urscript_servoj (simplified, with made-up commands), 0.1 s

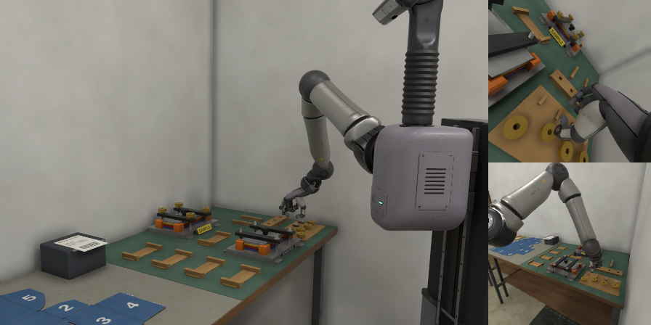R joints 147 40 -71 119 117 -44 -144, 204 -530 903, 0 0 -100, 79 -61 0, 14, tips 15 21 90, 15 57 91, 5 37 62, -8 34 55. Torso joints 808. Base. Camera 487 902 1307, -8 -99 -15, -100 8 2
servoj([2.5578, 0.6987, -1.2371, 2.0775, 2.0495, -0.7609, -2.5047])
rq_move(211)
set_thumb([0.015, 0.021, 0.090])
set_index([0.015, 0.057, 0.091])
set_middle([0.005, 0.037, 0.062])
set_ring([-0.008, 0.034, 0.055])
set_torso([0.808])
set_base([0.000, 0.000, 0.0000])

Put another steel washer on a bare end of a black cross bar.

servoj([2.5005, 0.7829, -1.1908, 1.9557, 2.3201, -0.5909, -2.3776])
rq_move(210)
